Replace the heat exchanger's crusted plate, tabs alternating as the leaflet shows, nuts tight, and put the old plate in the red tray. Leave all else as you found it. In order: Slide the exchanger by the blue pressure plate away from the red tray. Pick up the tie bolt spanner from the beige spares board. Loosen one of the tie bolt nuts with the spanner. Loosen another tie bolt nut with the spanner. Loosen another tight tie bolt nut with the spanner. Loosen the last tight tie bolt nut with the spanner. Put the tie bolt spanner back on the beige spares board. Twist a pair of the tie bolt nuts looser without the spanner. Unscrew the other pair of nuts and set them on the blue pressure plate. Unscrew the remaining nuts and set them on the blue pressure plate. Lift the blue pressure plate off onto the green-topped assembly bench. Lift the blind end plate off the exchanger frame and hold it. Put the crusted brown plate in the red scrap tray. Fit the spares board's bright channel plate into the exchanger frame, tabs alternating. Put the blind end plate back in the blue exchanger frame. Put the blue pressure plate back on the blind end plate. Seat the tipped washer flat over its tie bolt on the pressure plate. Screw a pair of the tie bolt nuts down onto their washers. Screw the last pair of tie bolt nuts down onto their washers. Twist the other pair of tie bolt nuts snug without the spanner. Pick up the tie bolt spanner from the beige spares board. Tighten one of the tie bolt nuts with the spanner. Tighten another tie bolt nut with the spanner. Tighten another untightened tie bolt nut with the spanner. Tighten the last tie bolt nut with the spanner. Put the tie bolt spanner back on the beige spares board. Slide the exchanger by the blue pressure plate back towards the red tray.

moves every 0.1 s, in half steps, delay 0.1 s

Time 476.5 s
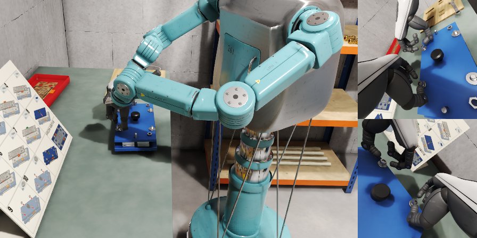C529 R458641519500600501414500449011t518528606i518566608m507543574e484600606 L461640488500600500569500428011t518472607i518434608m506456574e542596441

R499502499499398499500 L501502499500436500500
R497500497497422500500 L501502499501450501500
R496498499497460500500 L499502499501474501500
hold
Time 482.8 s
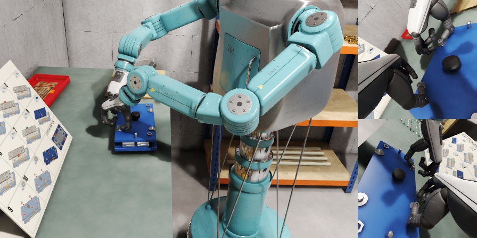C529 R460642517500600500460500408012t517528607i518566608m507543574e482594610 L460642485500600500592500460012t518473607i517434608m506456574e545599441

R491502533 L533502509
R463500528 L525500540
R459500500 L498500542
R475500474 L477502525
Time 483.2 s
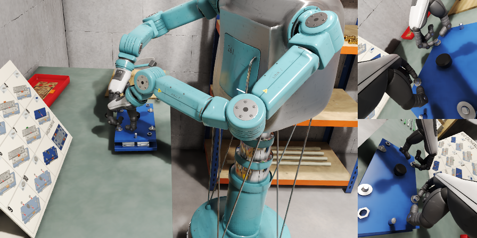C529 R456643521500600500460500408011t518528607i518566608m507543574e482593613 L464643490500600500592500460012t517472607i517434608m506456574e547601441

R512500464 L466498490
R536500473 L473500464
R530500495 L496500472
R503500511 L514502488
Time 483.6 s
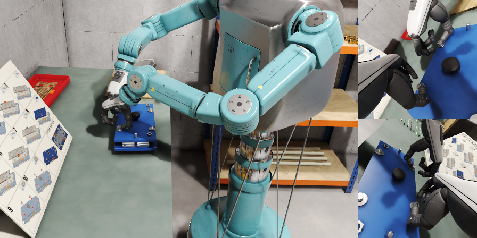C529 R459642516500600500460500408012t517528607i518566608m507543574e482594610 L460642487500600500592500460013t519473607i517434608m506456574e545599442

R489502517 L516502507t498498499
hold
hold
hold
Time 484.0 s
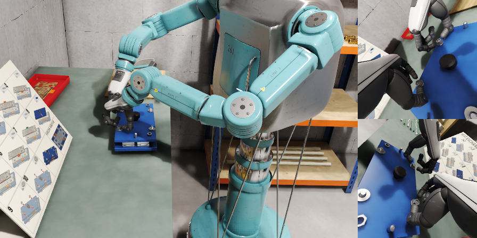C529 R458643519500600500460500408011t518528607i518566608m507543574e482594612 L462643487500600500592500460011t517472606i517434608m506456574e546600441

R500500500
R509500503 L504500493t501500500
R524500506 L508500477
R515500514 L514500485
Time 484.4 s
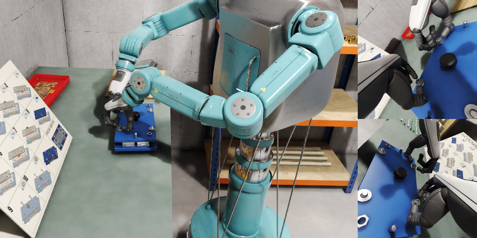C529 R460643519500600500460500408011t518528607i518566608m507543574e483594613 L462643485500600500592500460011t517471606i517434608m506456574e547600439

R482498519 L519500518
R459500508 L508500541
R460500487e485492478 L484502543
R490498466 L468500511
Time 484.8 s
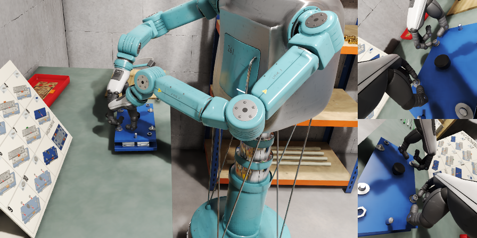C529 R455643520500600500460500408011t518528607i518566608m507543574e482593612 L463643491500600500592500460011t518471606i517434608m506456574e546601442

R526500464 L467500474
R542500487 L487500458e502486483
R541500511 L513500457t496499500
R507502531 L529502481t495498499
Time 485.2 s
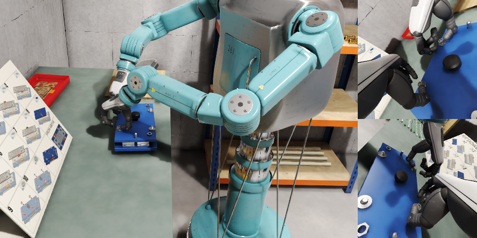C529 R461642517500600500460500408011t518528607i518566608m507543574e482594611 L461643485500600500592500460012t519472607i517434608m506456574e546599440

R474502533 L535502524
R458500515 L513498545
R463500484 L486502541
R492500465 L466502510t501500500
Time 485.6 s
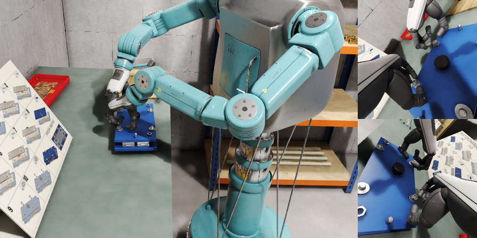C529 R455643520500600500460500408011t518528607i518566608m507543574e482592612 L463643491500600500592500460011t517471606i517434608m506456574e546601441

R527500465 L465500473
R542500487 L487498458
R543500510 L514498456
R508502529 L530500479t494497499
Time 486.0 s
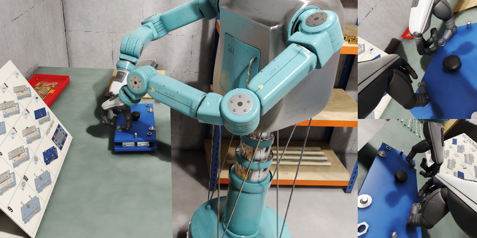C529 R461642517500600500460500408011t517528607i518566608m507543574e482594611 L461643485500600500592500460012t519472607i517434608m506456574e546599440

R474500533 L533502523t498499500
R459500517 L513500545
R463500484 L486502544
R492500465 L466500510
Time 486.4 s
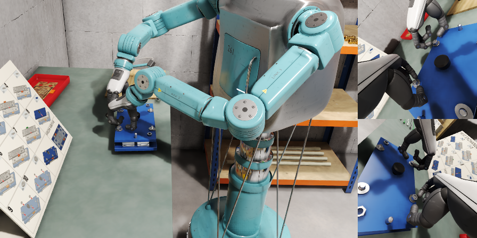C529 R455643520500600500460500408011t518528607i518566608m507543574e482593612 L463643491500600500592500460011t517471607i517434608m506456574e546601442

R526500464 L465500473
R542500487 L489500456
R543500510 L514500456
R508502532 L531500485t497497498
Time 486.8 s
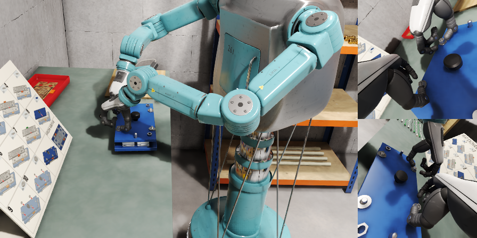C529 R461643517500600500460500408011t517528607i518566608m507543574e482594611 L461643484500600500592500460012t517472607i517434608m506456574e546600440

R474500536 L533500526t500499499
R458500515 L513500545
R459500486e485492478 L486502541e475494526
R492500465 L466500510t500501500
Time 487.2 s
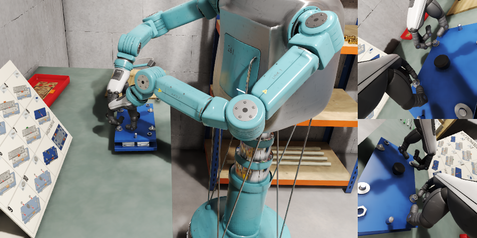C529 R455643520500600500460500408011t518528607i518566608m507543574e482592612 L463643491500600500592500460011t517471606i517434608m506456574e546601441

R527500465 L467500474
R542500487 L487500458
R543500510 L513500457
R508502529 L529500484t496497499
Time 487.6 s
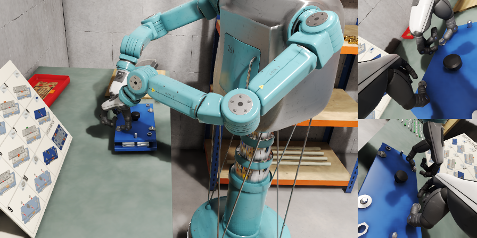C529 R461643517500600500460500408011t517528607i518566608m507543574e482594611 L461643485500600500592500460012t518473606i517434608m506456574e546599440

R474500533 L535500524t499499500
R458500515 L514498543
R461500486 L486504539
R492500465 L465504508
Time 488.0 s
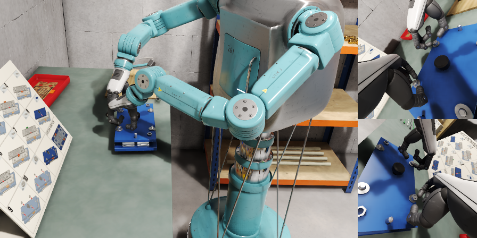C529 R455643520500600500460500408011t518528607i518566608m507543574e482592612 L463643491500600500592500460011t517472606i517434608m506456574e546601441

R527500465 L465500473
R542500487 L487498458
R543500510 L514500456
R507502531 L529500481t495497499
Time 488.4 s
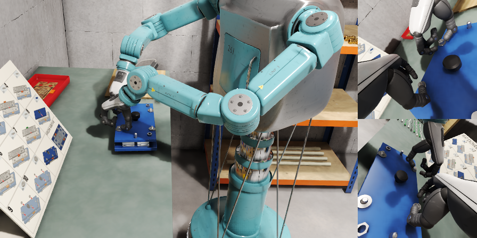C529 R461643517500600500460500408011t517528607i518566608m507543574e482594611 L461643485500600500592500460012t518472607i517434608m506456574e546600440

R473500535 L535500524t499499500
R458498515 L514498543
R464500486 L486504541
R493502463 L466502510
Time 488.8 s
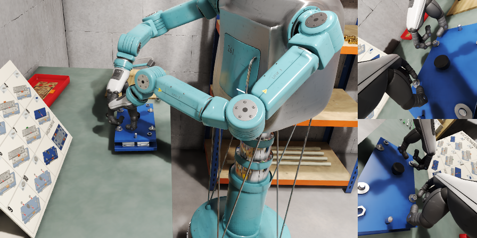C529 R455642520500600500460500408011t518528607i518566608m507543574e482592613 L463643490500600500592500460011t517471607i517434608m506456574e546601442

R526502464 L467500474
R542500487 L487498458
R544500511e506496522 L514498456
R509502531 L529500484t497497498e523502472
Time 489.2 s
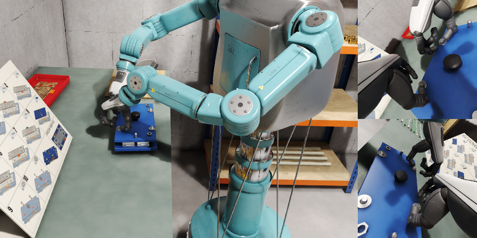C529 R461643517500600500460500408011t517528607i518566608m507543574e482594611 L461643485500600500592500460012t518472607i517434608m506456574e546600440

R474500533 L533502526t500499499
R459500514 L513500545
R460500487 L487502543
R490500466 L466502510t500501500
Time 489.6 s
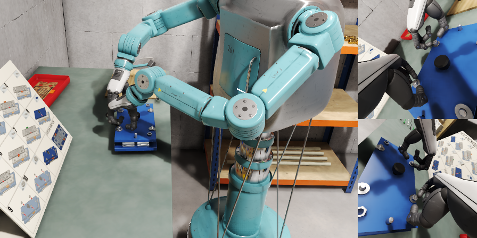C529 R455643520500600500460500408011t518528607i518566608m507543574e481592613 L463643491500600500592500460011t517471606i517434608m506456574e546601441

R524500465 L465500473
R535500483 L486498465
R521500504 L509500478
R496502516 L517502494t494497499
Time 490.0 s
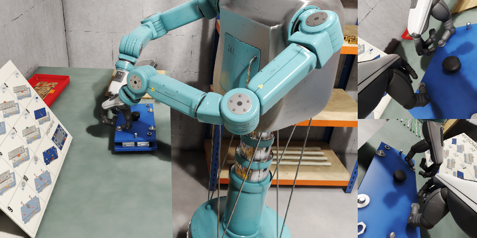C529 R459642517500600500460500408012t517528607i518566608m507543574e481593611 L460643487500600500592500460012t519473607i517434608m506456574e545599441

R492500514 Lt498499500
L504498504t500499500
hold
hold
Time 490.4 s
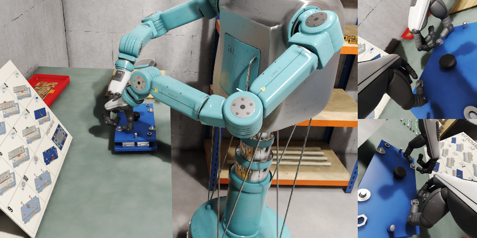C529 R458642519500600500460500408011t518528607i518566608m507543574e482593612 L462643487500600500592500460011t517472606i517434608m506456574e546600441

R516500504 L500494500
R526500511 L500488500
R502502518 L500480500
R467502518 L504476498
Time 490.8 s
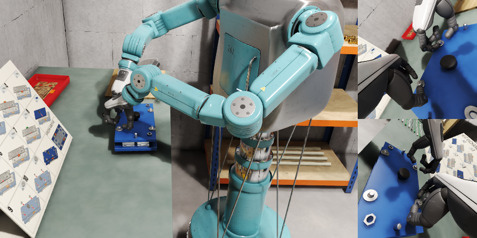C529 R461642520500600500460500408011t518528607i518567608m507543574e483593614 L462641487500600500592500460011t517471606i517434608m506456574e546599440

R456500497 L527478492500496500500
R472500474i500498499 L556486487500492500500
R510498463 L579494481500490500500
R540500472 L586500476500490500500
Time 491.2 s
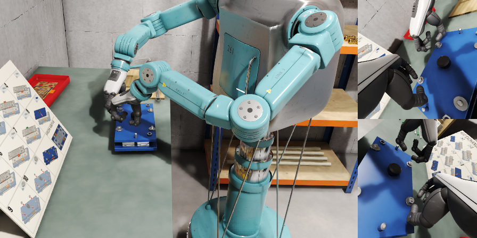C529 R455642517500600500460500408012t515527607i518566608m507543574e481593610 L472637485499600500593501464011t517471606i517434608m506456574e552601434

R548500499 L581508480499490499500
R537502519 L572514482500492497500
R491500536 L544510489501494499500e532502478
R461502530 Le511498488
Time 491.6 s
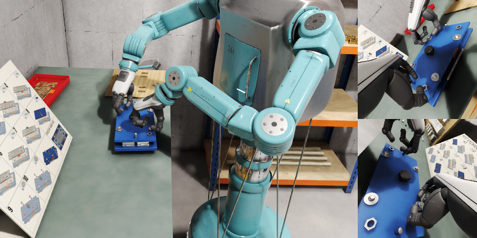C529 R461642520500600500460500408011t518528607i518566608m507543574e483593614 L486639481500600500595500470011t517471606i517434608m506456574e564604427

R458500498 L500502500
R474502473
R509498462
R539500473
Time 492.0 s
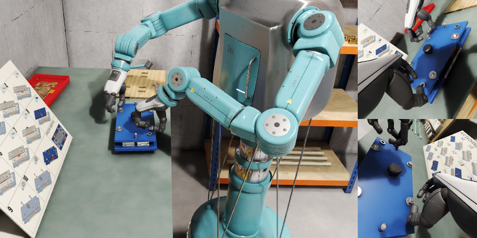C529 R455643517500600501460500408012t515527607i518566607m507543574e481593610 L486639481500600500595500470011t517471606i517434608m506456574e564604427

R547500500
R537502519
R493500534e504482531
R463500528
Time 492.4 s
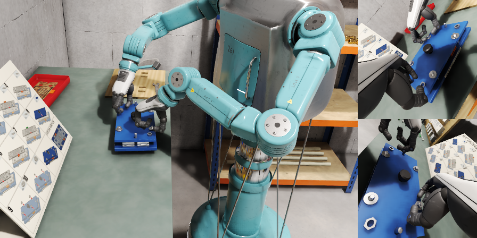C529 R461643520500600500460500408011t518528607i518566608m507543574e482593614 L486639481500600500595500470011t517471606i517434608m506456574e564603427

R458500498
R475502471
R510500463
R537500475
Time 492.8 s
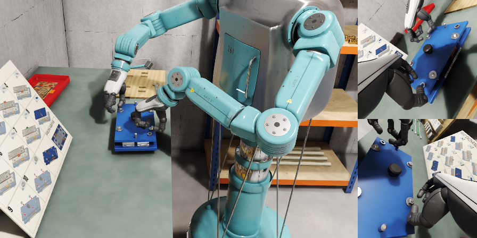C529 R456643517500600500460500408013t516527607i518566607m507543574e481592610 L486639481500600500595500470011t517471606i517434608m506456574e564603427

R544498500t501502499
R529500522
R491502536
R463500528
